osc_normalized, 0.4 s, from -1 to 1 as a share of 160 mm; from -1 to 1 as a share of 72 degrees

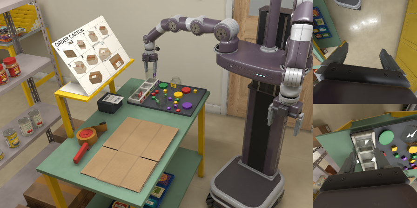R 126 -733 115, 12 5 -99, -32 95 1, 57. L 399 302 304, 0 0 -100, 0 100 0, 94. Base. Camera 1380 639 1080, -57 -61 -56, -69 72 -8

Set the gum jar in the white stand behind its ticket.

[0.009, -0.002, -0.033, -0.008, 0.018, 0.003, 0.00, 0.002, 0.003, -0.002, 0.000, 0.000, 0.000, -1.00, 0.000, 0.000, 0.000]
